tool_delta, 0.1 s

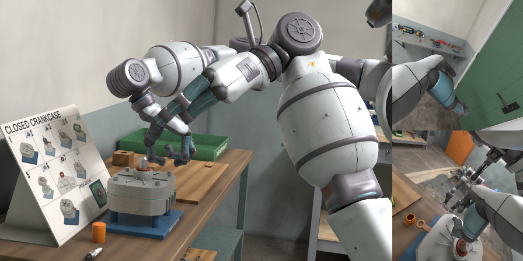R -45 373 1572, 0 100 0, 100 0 -2, 9, tips 24 37 134, 26 79 136, 9 55 93. L -34 148 997, -78 61 14, 14 -4 99, 68, tips 21 2 153, 21 -118 155, 9 -54 93. Base. Camera 1380, 1 17 99, 100 -7 0

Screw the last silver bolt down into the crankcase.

R501501504500500500501t500500500i500500500m500500499 L500500500500500500499t500499500i500500500m500500500 B500500500
